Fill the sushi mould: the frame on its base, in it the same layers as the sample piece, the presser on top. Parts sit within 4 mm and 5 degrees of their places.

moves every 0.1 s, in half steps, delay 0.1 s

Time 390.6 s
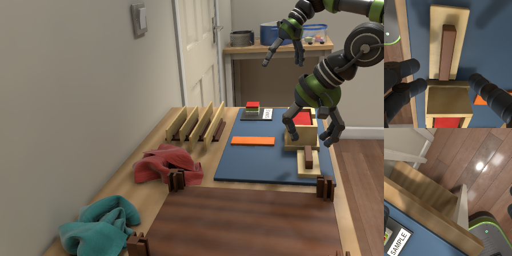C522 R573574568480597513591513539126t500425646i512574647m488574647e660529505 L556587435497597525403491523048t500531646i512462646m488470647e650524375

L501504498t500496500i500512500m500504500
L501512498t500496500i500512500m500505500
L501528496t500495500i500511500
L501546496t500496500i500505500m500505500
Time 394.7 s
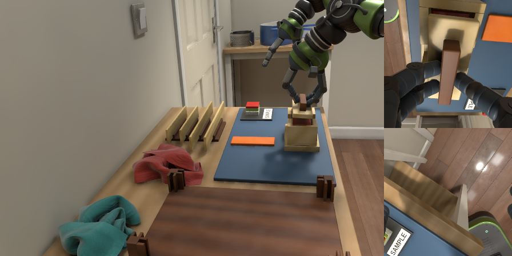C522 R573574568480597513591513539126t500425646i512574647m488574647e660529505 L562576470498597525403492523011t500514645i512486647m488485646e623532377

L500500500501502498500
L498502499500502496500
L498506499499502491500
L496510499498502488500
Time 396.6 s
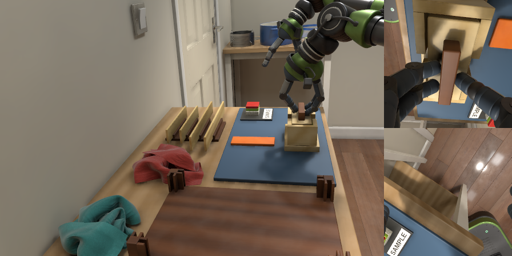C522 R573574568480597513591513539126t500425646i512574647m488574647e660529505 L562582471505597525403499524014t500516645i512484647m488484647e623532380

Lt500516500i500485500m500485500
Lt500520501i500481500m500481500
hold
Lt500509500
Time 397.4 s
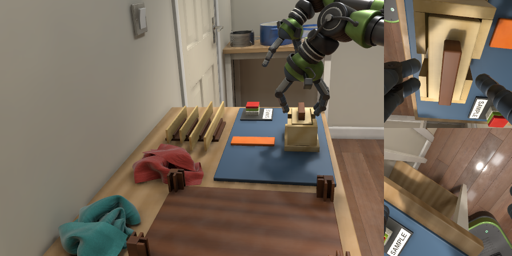C522 R573574568480597513591513539126t500425646i512574647m488574647e660529505 L562582471505597525403499525060t500539645i512463647m488462647e623532380

L501462496
L504438495
L510422487
L519418473
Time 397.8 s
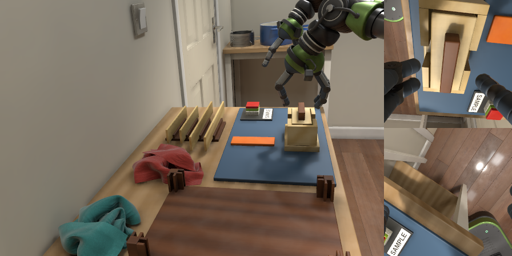C522 R573574568480597513591513539126t500425646i512574647m488574647e660529505 L562576470505597525403499524060t500539645i512462647m488462647e623532380

L530426456
L540436443
L541448441
L535462451
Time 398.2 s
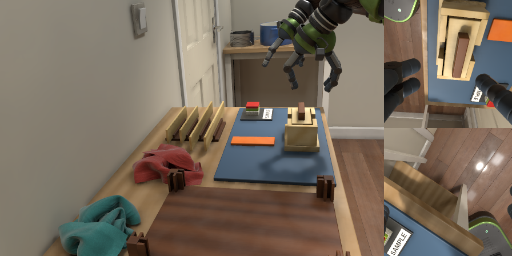C522 R573574568480597513591513539126t500425646i512574647m488574647e660529505 L567564463505597525403499524060t500539645i512462647m488462647e625531375

L524476467
hold
hold
hold
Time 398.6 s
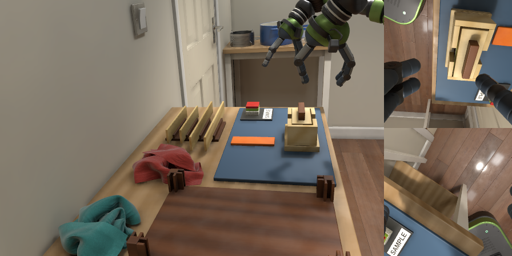C522 R573574568480597513591513539126t500425646i512574647m488574647e660529505 L570560458505597525403499524060t500539645i512462647m488462647e629529370

hold
hold
hold
hold
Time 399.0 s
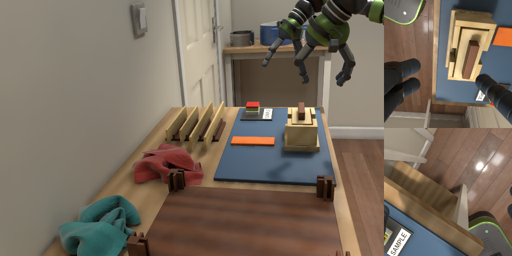C522 R573574568480597513591513539126t500425646i512574647m488574647e660529505 L570560458505597525403499525060t500539645i512462647m488462647e629529370

hold
hold
hold
hold
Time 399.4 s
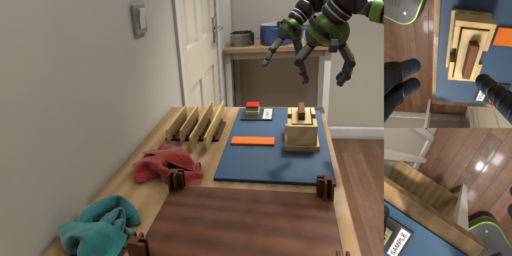C522 R573574568480597513591513539126t500425646i512574647m488574647e660529505 L570560458505597525403499525060t500539645i512462647m488462647e629529370

done
